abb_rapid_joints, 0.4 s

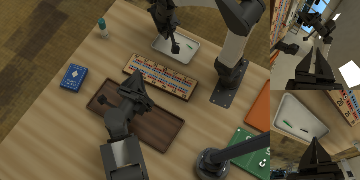R joints -12 -4 126 45 95 29, 315 -347 824, 21 -13 -97, 66 75 4, 3. L joints 49 23 136 -78 43 -59, 307 -129 932, -10 -99 11, 42 5 91, 13. Camera -51 372 2055, 27 -36 -89, -89 -45 -9
T_ROB_R: MoveAbsJ [-12.0,-4.4,125.7,45.3,94.9,29.2], vmax, fine, tool0;
T_ROB_R: g_MoveTo 3.2;
T_ROB_L: MoveAbsJ [48.6,23.1,136.1,-78.1,42.9,-59.2], vmax, fine, tool0;
T_ROB_L: g_MoveTo 13.2;

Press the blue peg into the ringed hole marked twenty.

T_ROB_R: MoveAbsJ [-7.0,0.5,114.1,62.1,74.7,17.3], vmax, fine, tool0;
T_ROB_R: g_MoveTo 0.0;
T_ROB_L: MoveAbsJ [48.6,23.2,136.1,-78.2,42.9,-59.2], vmax, fine, tool0;
